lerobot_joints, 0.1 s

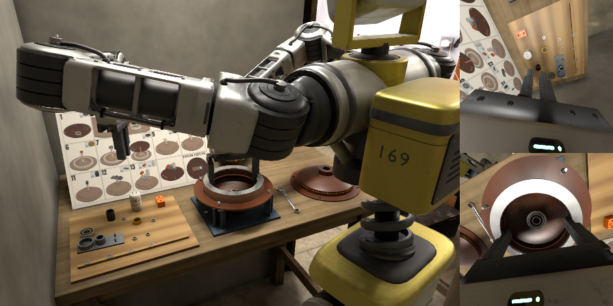R joints 100 1 -116 97 -83 63 -65, 354 51 89, 0 0 -100, 38 92 0, 107. L joints 109 52 -114 92 -78 82 -99, 479 290 195, 0 0 -100, -70 71 0, 14. Torso joints 430. Base. Camera -274 535 542, 72 -54 -42, -61 -80 -1
{"right_j1.pos": 99.5, "right_j2.pos": 0.9, "right_j3.pos": -115.9, "right_j4.pos": 97.5, "right_j5.pos": -83.3, "right_j6.pos": 63.4, "right_j7.pos": -64.7, "right_grip.pos": 97, "left_j1.pos": 109.5, "left_j2.pos": 52.2, "left_j3.pos": -113.6, "left_j4.pos": 92.2, "left_j5.pos": -78.1, "left_j6.pos": 81.7, "left_j7.pos": -98.6, "left_grip.pos": 12, "t1.pos": 429.9, "forward.pos": 0.0, "left.pos": 0.0, "turn_left.pos": 0.0}

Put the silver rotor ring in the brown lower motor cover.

{"right_j1.pos": 99.1, "right_j2.pos": 0.8, "right_j3.pos": -116.2, "right_j4.pos": 97.4, "right_j5.pos": -83.8, "right_j6.pos": 63.1, "right_j7.pos": -64.6, "right_grip.pos": 100, "left_j1.pos": 109.5, "left_j2.pos": 52.2, "left_j3.pos": -113.7, "left_j4.pos": 92.3, "left_j5.pos": -78.2, "left_j6.pos": 81.6, "left_j7.pos": -98.6, "left_grip.pos": 12, "t1.pos": 430.2, "forward.pos": -0.1, "left.pos": 0.0, "turn_left.pos": 0.0}
